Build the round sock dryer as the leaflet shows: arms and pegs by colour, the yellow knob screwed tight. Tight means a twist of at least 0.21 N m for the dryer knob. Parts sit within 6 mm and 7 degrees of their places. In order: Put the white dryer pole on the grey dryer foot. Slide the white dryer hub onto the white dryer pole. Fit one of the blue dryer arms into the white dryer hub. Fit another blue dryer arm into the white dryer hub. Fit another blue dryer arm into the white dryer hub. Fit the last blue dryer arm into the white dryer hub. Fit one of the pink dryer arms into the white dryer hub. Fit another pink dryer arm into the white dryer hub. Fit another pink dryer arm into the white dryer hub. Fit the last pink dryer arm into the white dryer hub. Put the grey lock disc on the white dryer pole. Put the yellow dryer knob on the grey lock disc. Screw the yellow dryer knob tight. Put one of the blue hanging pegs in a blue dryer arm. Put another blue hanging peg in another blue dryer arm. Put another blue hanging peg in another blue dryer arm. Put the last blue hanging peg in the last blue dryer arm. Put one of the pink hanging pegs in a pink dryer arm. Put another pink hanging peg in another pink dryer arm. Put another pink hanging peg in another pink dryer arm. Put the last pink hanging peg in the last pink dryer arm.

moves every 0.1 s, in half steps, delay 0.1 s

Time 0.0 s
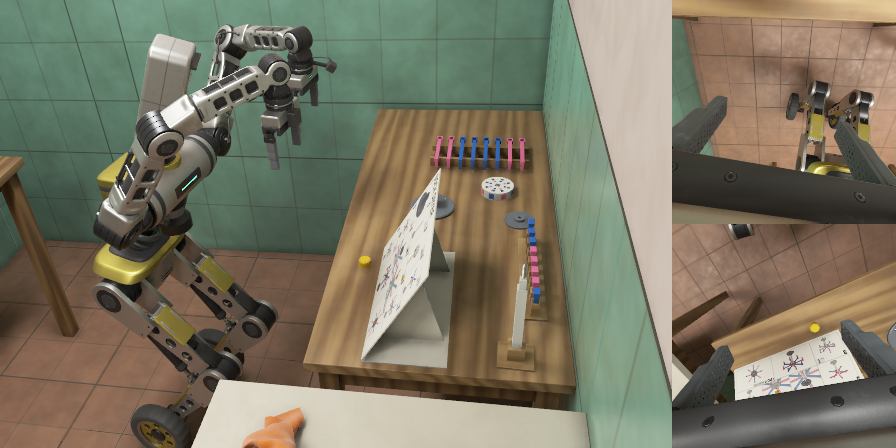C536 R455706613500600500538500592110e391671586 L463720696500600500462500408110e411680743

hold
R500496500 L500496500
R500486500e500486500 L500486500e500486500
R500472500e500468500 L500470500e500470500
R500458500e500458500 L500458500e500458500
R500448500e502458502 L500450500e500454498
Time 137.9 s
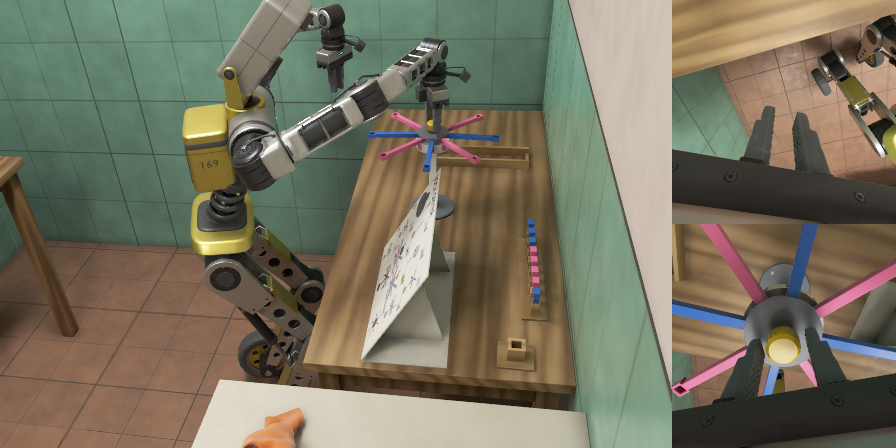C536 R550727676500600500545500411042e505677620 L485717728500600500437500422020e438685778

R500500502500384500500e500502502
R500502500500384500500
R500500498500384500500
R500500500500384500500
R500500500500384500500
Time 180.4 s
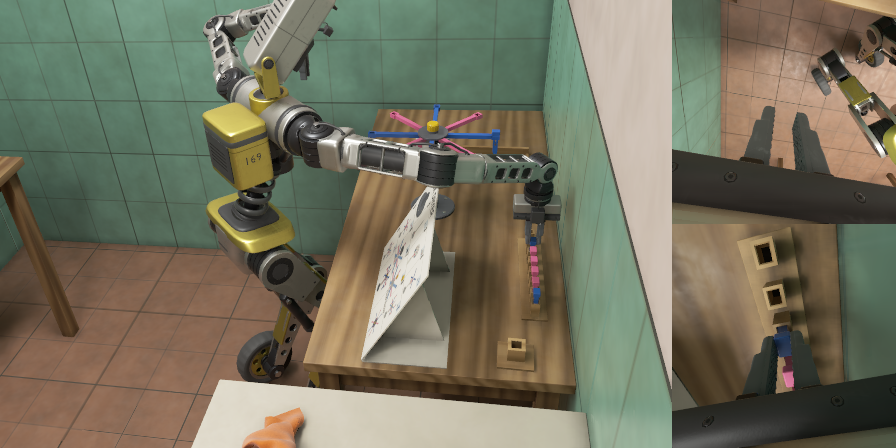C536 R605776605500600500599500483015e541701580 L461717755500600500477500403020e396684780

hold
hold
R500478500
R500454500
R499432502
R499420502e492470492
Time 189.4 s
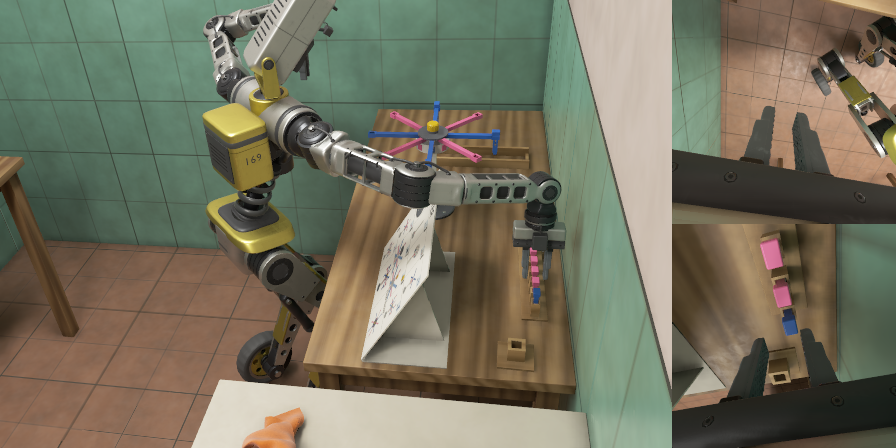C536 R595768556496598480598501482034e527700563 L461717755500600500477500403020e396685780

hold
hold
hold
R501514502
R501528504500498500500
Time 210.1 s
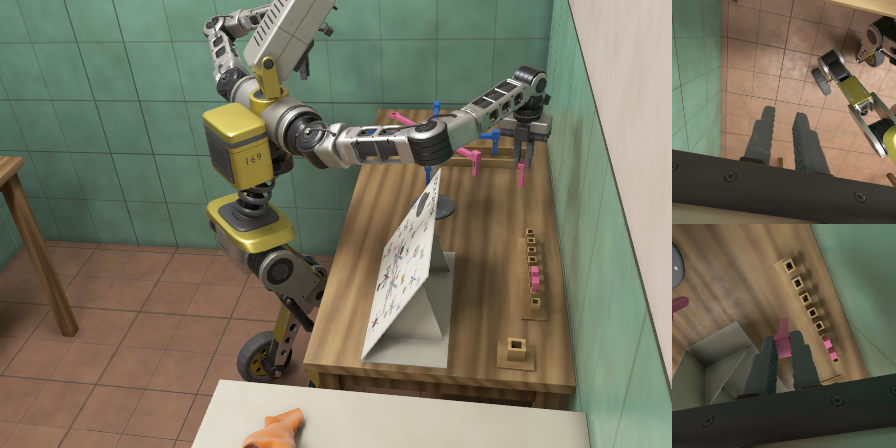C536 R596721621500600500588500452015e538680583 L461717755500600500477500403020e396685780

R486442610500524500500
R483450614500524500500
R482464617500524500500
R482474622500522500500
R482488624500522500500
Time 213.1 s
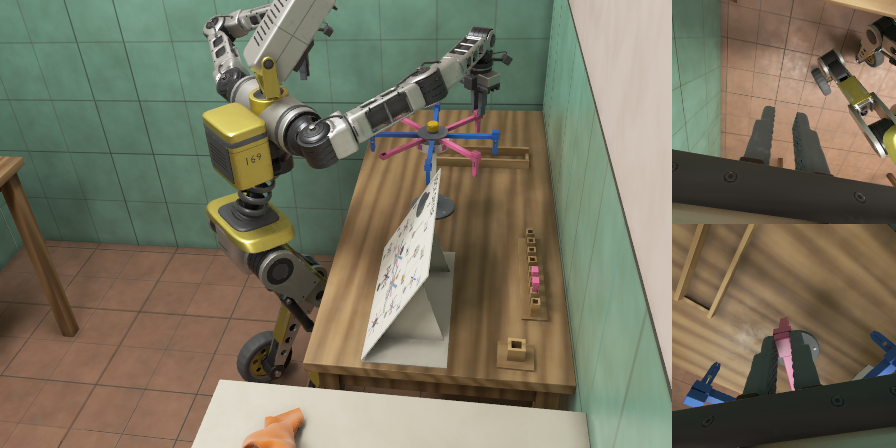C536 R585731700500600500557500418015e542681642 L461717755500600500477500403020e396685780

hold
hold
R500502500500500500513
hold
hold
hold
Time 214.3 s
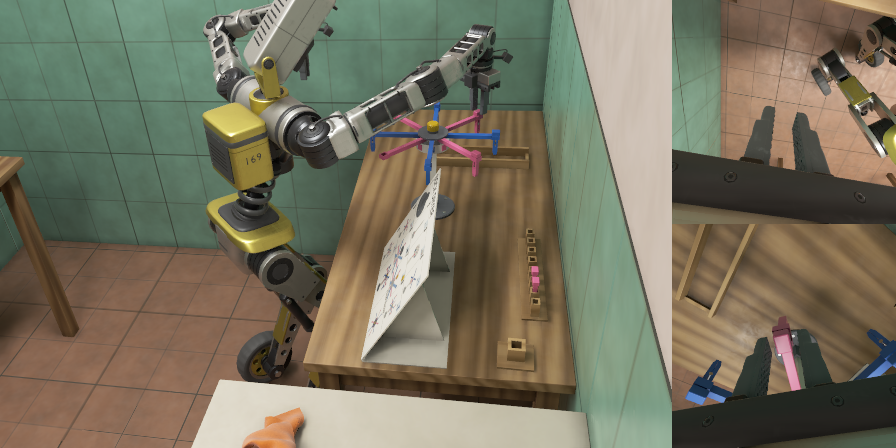C536 R585727699500600500557500418028e542679640 L461717755500600500477500403020e396685780

R513478410500488500500
R514480392499484502500
R514484383499482502500
R513488381500482500506e499492394
R513494381500480500500e491496398
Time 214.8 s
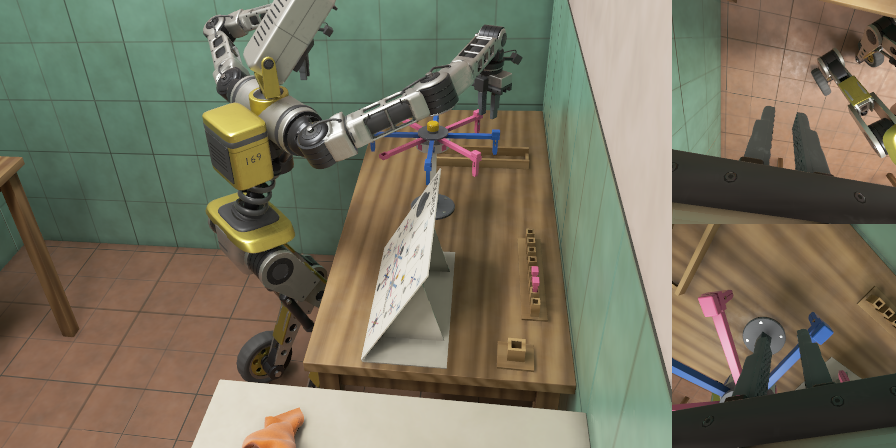C536 R588722673500600500568500426032e545675612 L461717755500600500477500403020e396685780

R513500381499480502500
R515510382498478501500
R514520383498478499500
R513530385500478500500
R513540387499478502500
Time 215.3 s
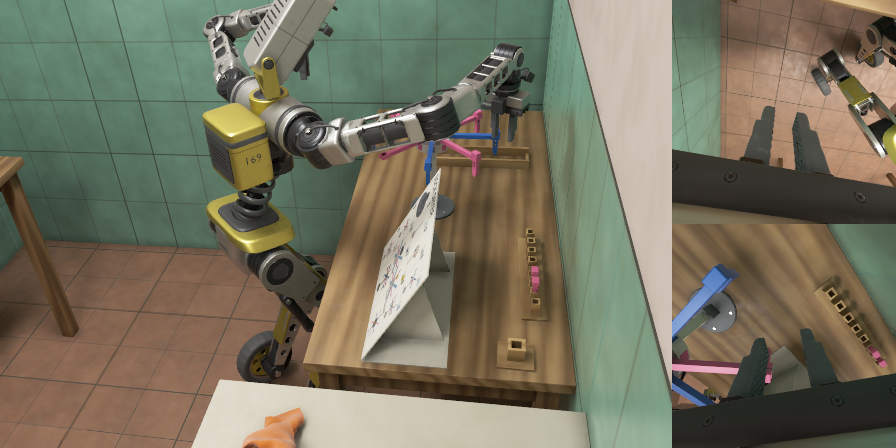C536 R592724640501600500581500441034e541681587 L461717755500600500477500403020e396685780

R514550392499478502500
R513556394498478499500
R512560397498478499500
R511566401500478500500
R511570403500478500500
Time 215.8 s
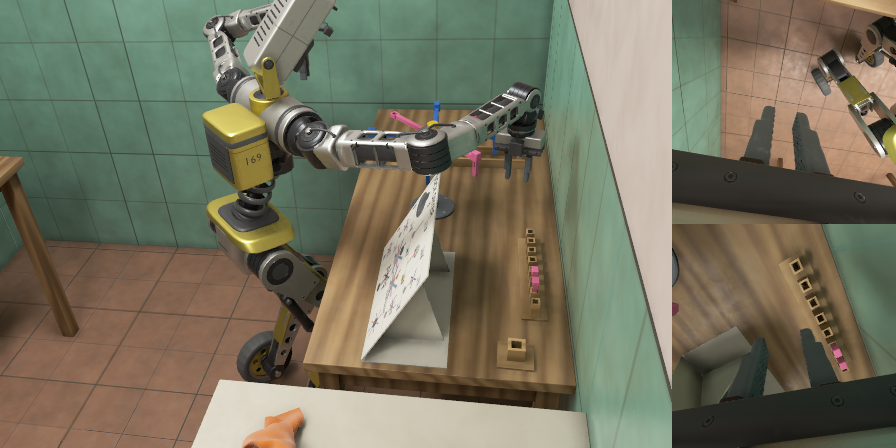C536 R595739611500600500591500460034e534691571 L461717755500600500477500403020e396685780

R512572406500480500500
R512574406500482500500
R511576408498482499500
R510572413499484498500
R509566424501488498500
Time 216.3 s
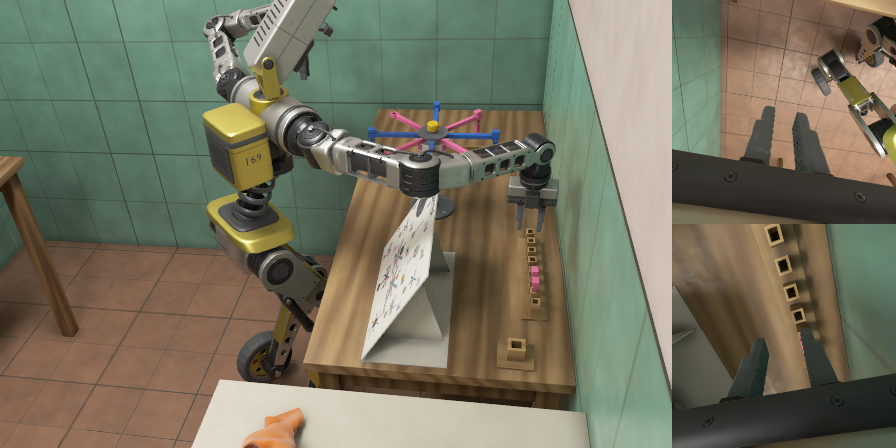C536 R598761584500600500598500478034e529698565 L461717755500600500477500403020e396685780

R507554444500494500500
R505538466
R502518486
R499506496
hold
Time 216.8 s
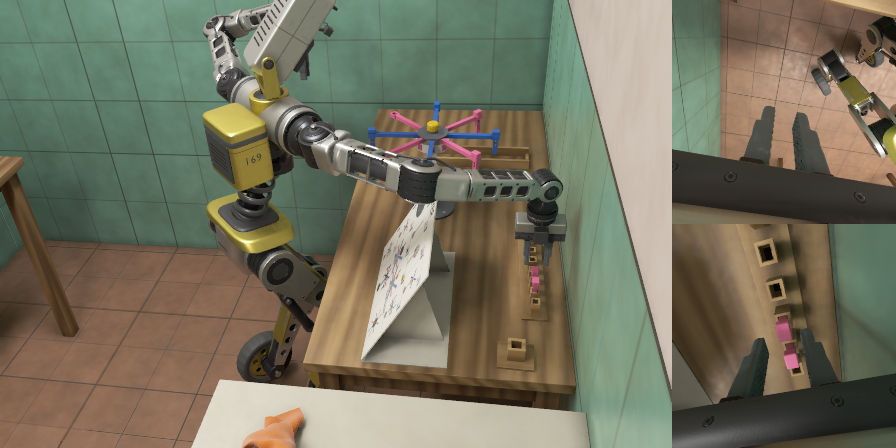C536 R599770575500600500598500481034e529700565 L461717755500600500477500403020e396685780

hold
R501514502500498500500e503496505
R501526502e506498510
R501532502
R501528502
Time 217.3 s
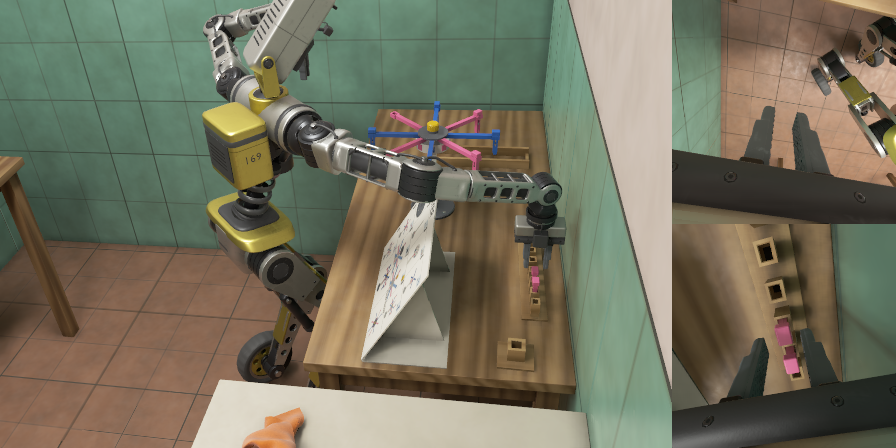C536 R600774575500600500598500481034e531700566 L461717755500600500477500403020e396685780

R499516502
R498506499500500500466
hold
hold
hold
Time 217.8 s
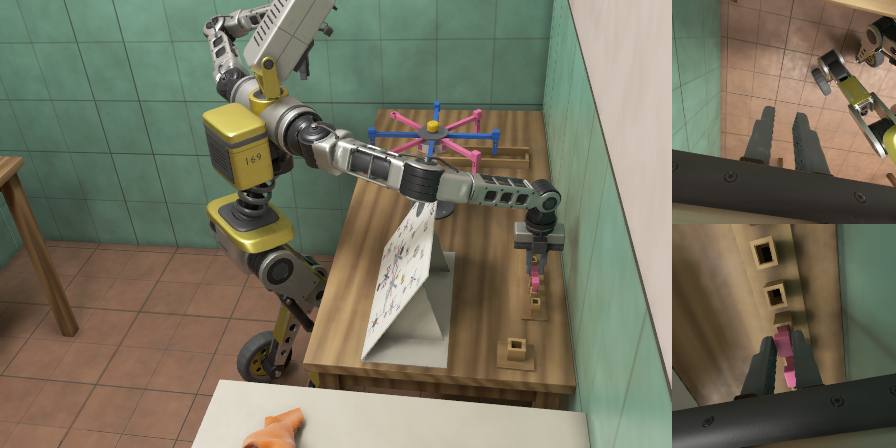C536 R599777576500600500598500482015e531700567 L461717755500600500477500403020e396685780

hold
hold
R500478500
R500456500
R500438500
R499430504500496500500
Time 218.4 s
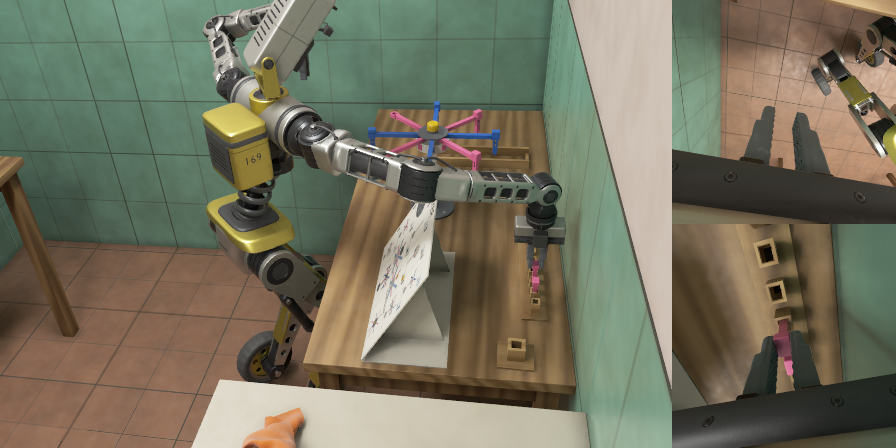C536 R599766576500600500598500482015e529699565 L461717755500600500477500403020e396685780

R486424519500482500500
R473420538500470500500
R462418556500458500500
R454418568499450502500
R450420573499444502500
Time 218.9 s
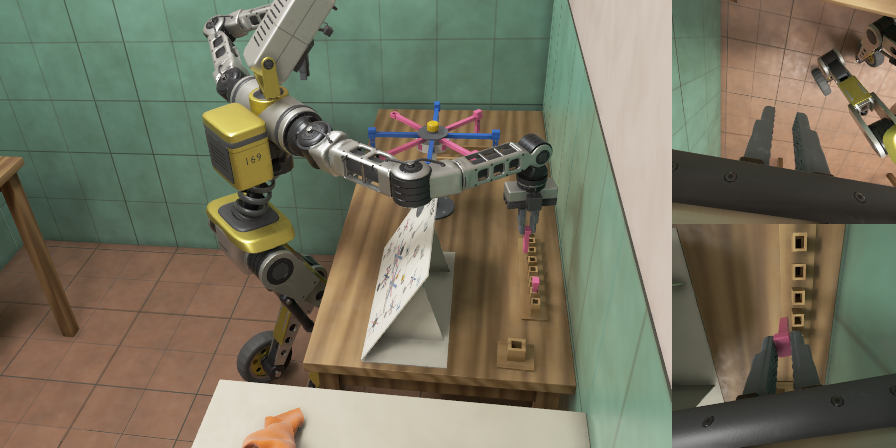C536 R592747587501600500599499512015e524698560 L461717755500600500477500403020e396685780

R447422577499440502500
R445424578499438502500
R442426579499434502500
R440430581501432502500
R436432582501432502500
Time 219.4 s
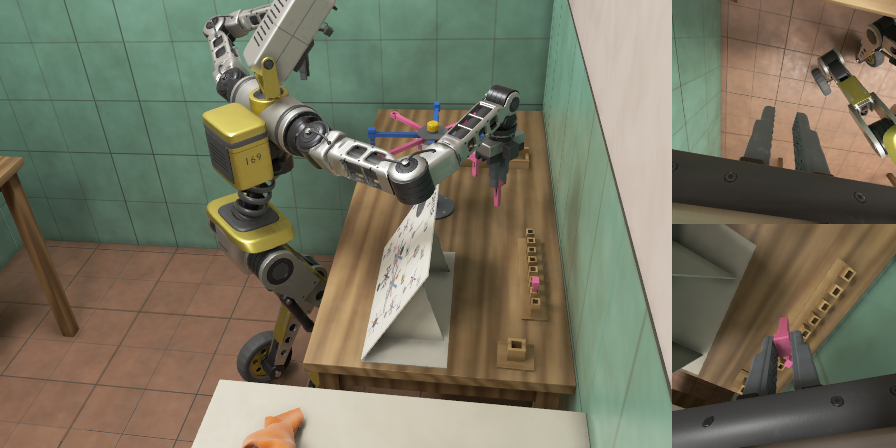C536 R577726607501600500576500565015e526695562 L461717755500600500477500403020e396685780

R430436580501430502500
R424442578499428502500e516466523
R421446575499430502500e514464523
R415450574501432502500e515462527
R407458572501432502500
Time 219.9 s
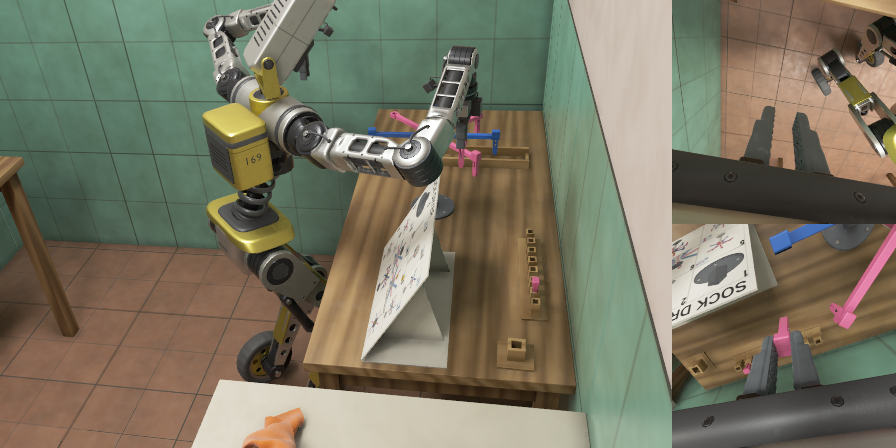C536 R556710628501600500521500598015e530686568 L461717755500600500477500403020e396685780

R402466568499434502500
R399472565499436502500
R397480564501438504500
R395492562501444504500e511456543
R398506559501450502500e510458544
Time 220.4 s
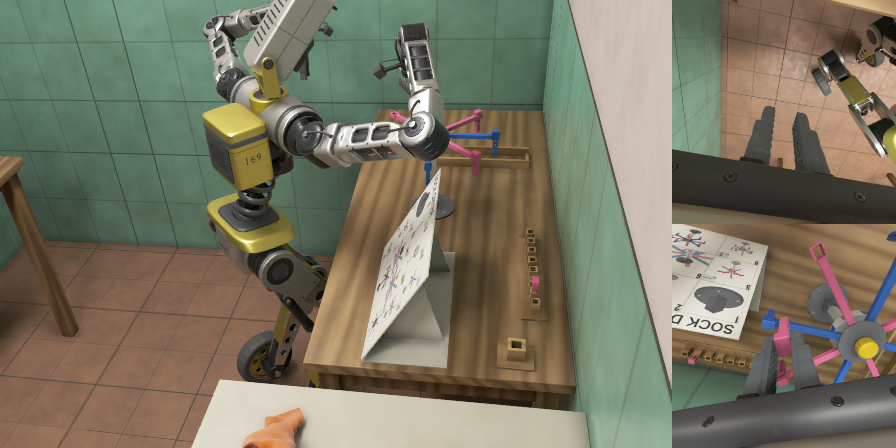C536 R530704644501600500465501594015e534676578 L461717755500600500477500403020e396685780

R416524547501460502500e511472541
R438542537501468504500e512486532
R462548523501482504500
R480542511
R493526504499498502500
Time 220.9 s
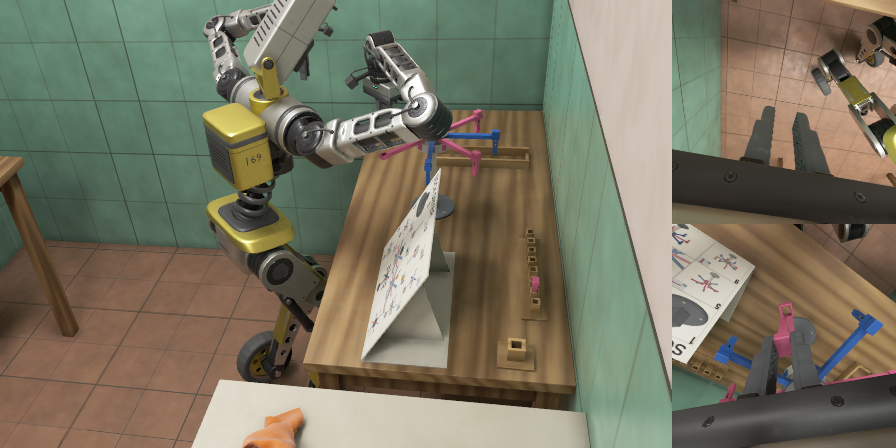C536 R515713652501600500444500583015e536673585 L461717755500600500477500403020e396685780

hold
hold
hold
R498506499
R496510499
R496514499500502500500
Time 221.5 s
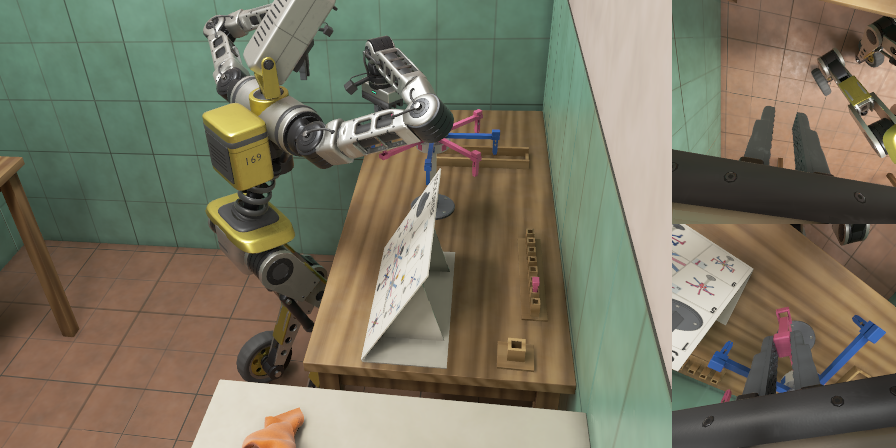C536 R515715653500600500443500582015e537673585 L461717755500600500477500403020e396685780

R498518499
R500528500
R500534500
R500536500
R500536500
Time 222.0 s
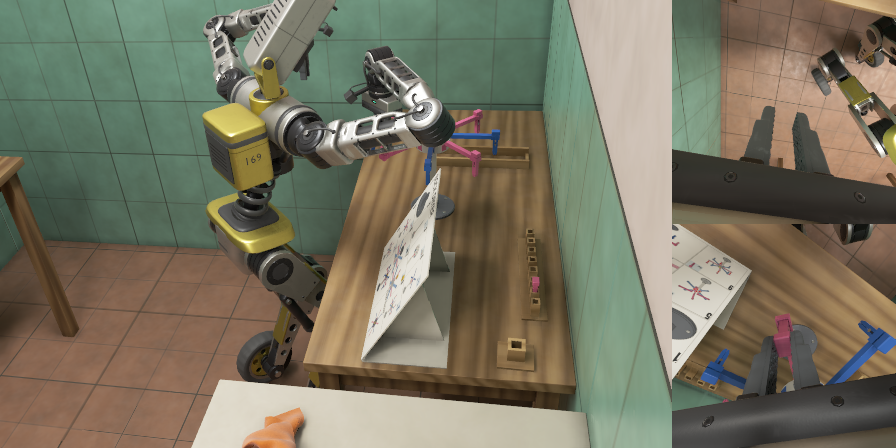C536 R515723653500600500444500583015e538676585 L461717755500600500477500403020e396685780

R500538500
R500536500
R500528500
R500518500
R500510500
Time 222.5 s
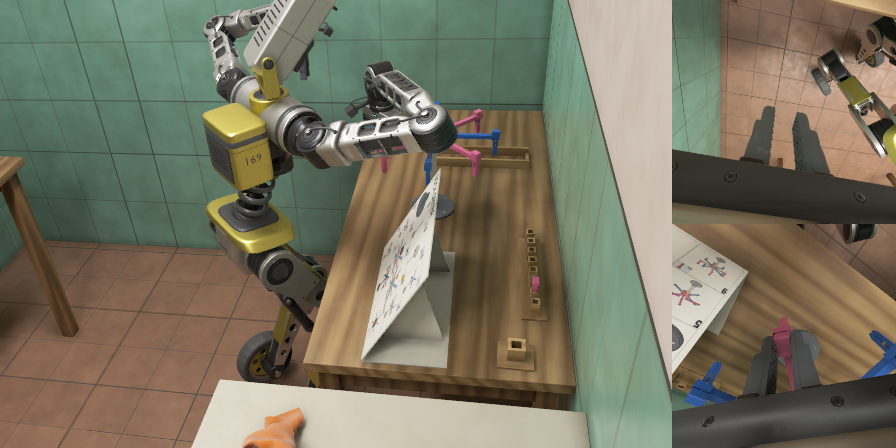C536 R515731653500600500444500583015e539680585 L461717755500600500477500403020e396685780

hold
hold
hold
R500500500500500500513
hold
hold
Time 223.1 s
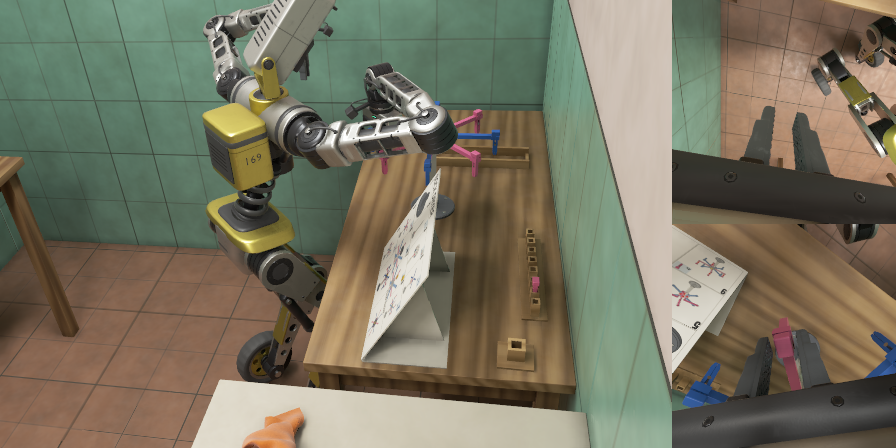C536 R515732653500600500444500583028e540680585 L461717755500600500477500403020e396685780

hold
hold
hold
hold
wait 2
R501478498e493486496
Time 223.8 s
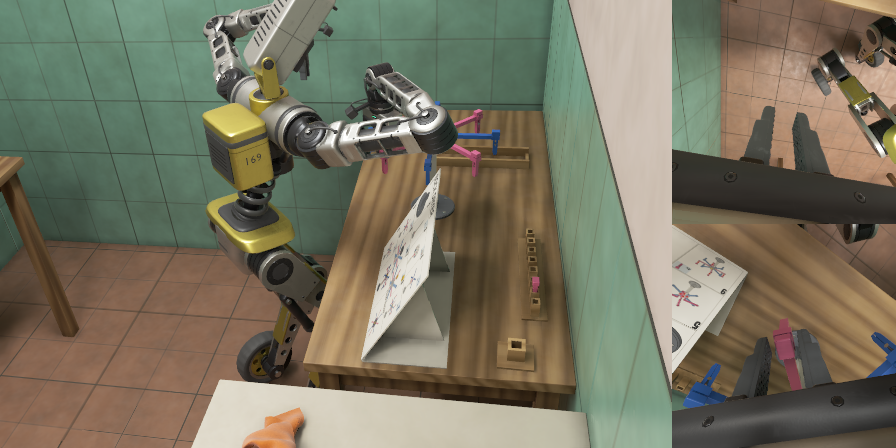C536 R514732653500600500444500583028e540680585 L461717755500600500477500403020e396685780

R505456497500504500500e490478493
R515442490500516500500
R533442480500526500500
R558452462500536500500
R582470446500546500500
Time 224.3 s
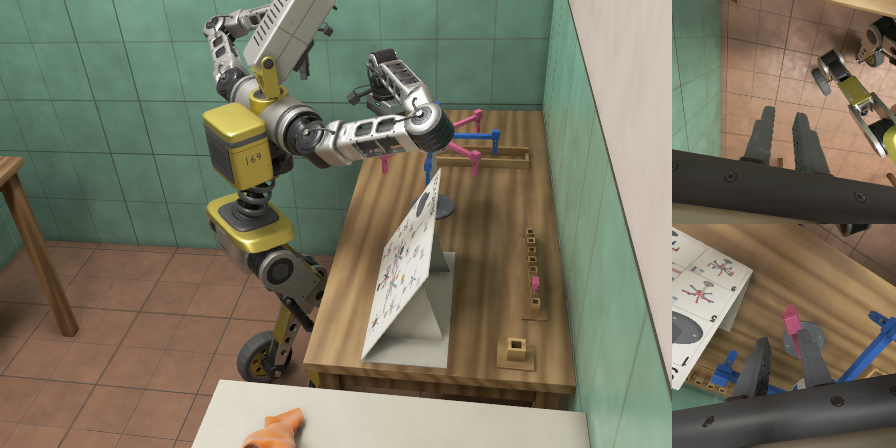C536 R520719649500600500456500590028e535679578 L461717755500600500477500403020e396685780

R596490438500552500500
R601506435500556500506
R600516432498560499500
R599524430498564499500
R595532429498566499500
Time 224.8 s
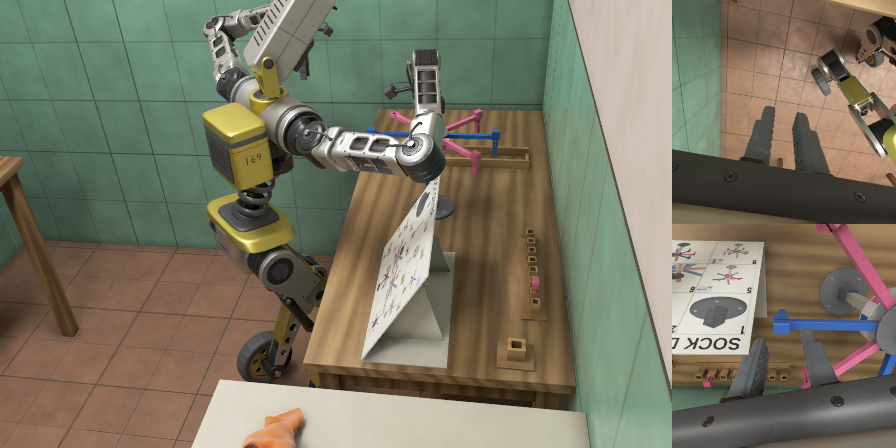C536 R545718632499600500506500600034e529690565 L461717755500600500477500403020e396685780

R589538425499568498500
R584544422499570498500
R578550420499570498500
R573556419498568499500
R569560418499568498500
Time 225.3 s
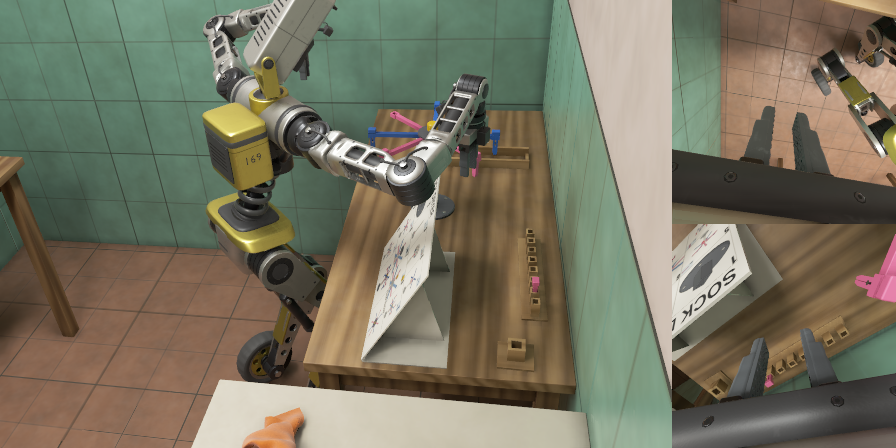C536 R568730611499600500565500576034e523698559 L461717755500600500477500403020e396685780

R563564416499568498500
R559568415499566498500
R555570414499562498500
R553572415498560499500
R550574417498558499500
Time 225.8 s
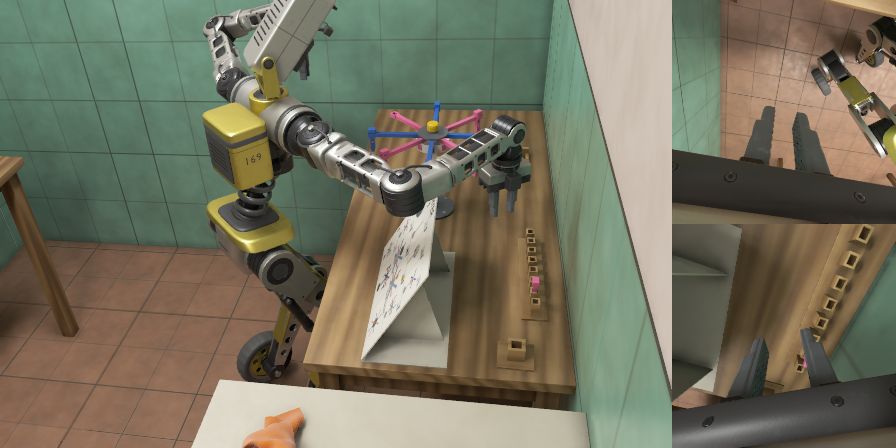C536 R584747588499600500597501525034e520701557 L461717755500600500477500403020e396685780

R552574419499552498500
R547572422499546498500
R543568429499538498500
R533554449499522498500e525494522 Le500502500
R521540471499508498500
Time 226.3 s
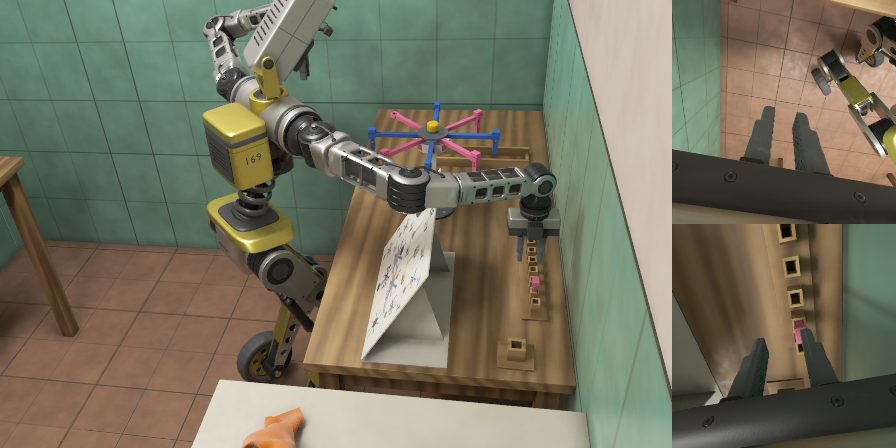C536 R596766568499600500598501483034e526701561 L461717755500600500477500403020e396685780

R512518487
hold
hold
hold
R501514502
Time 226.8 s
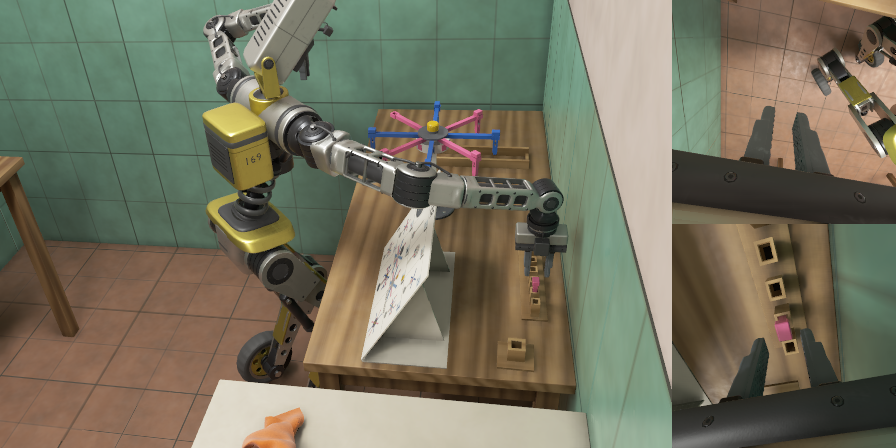C536 R598769565500600500598500481034e527700562 L461717755500600500477500403020e396685780

R501530504
R499534502
R500528500500498500500
R500518500
R499506502500500500466
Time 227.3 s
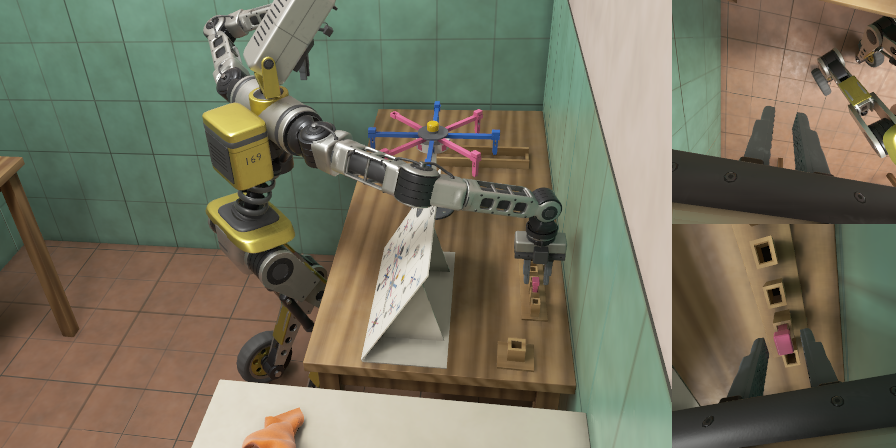C536 R598777566500600500598500482034e528701564 L461717755500600500477500403020e396685780

R500500500
hold
hold
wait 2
R500478500
R500456500
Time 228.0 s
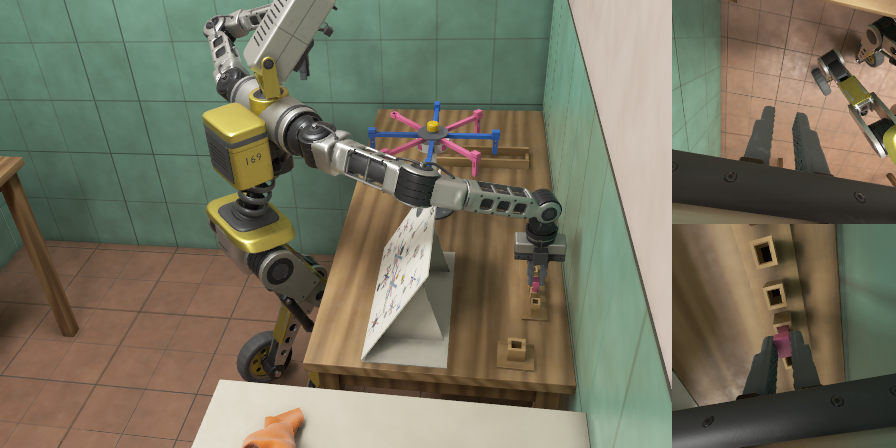C536 R598775566500600500598500482015e528701563 L461717755500600500477500403020e396685780

R499438502
R496430505
R487426525500496500500
R477424545500492500500
R469422566499490502500
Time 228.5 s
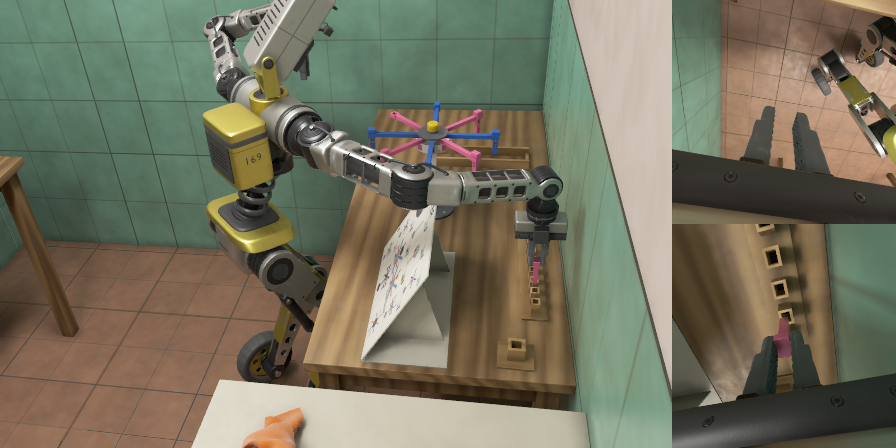C536 R596758569501600500599499484015e523700559 L461717755500600500477500403020e396685780

R461422580501488502500
R457424586501486502500
R457424588499486502500
R456426591499484502500
R455428593501484502500
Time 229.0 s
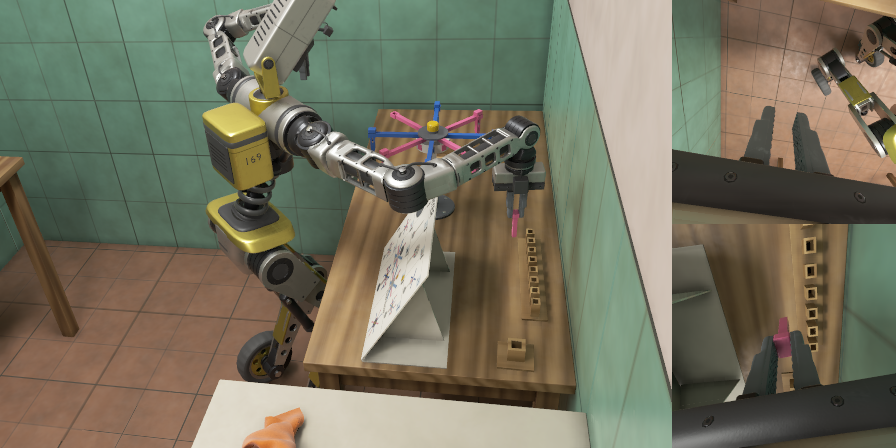C536 R585737591501600499600499496015e523698559 L461717755500600500477500403020e397685780

R453430595501484502500e519472522
R453434595502482501500e522464525
R452436597502482501500
R452440599501482502500
R451442600499482502500
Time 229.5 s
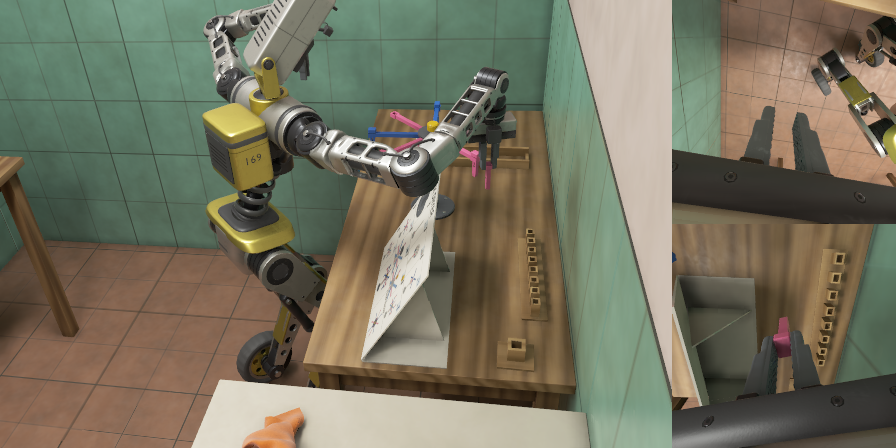C536 R571717619501600500599499513015e529689566 L461717755500600500477500403020e397685780

R450448602499482502500
R450452602502482501500
R448458604502482501500e524448563
R447464606502482501500e520444570
R447468608500482500500
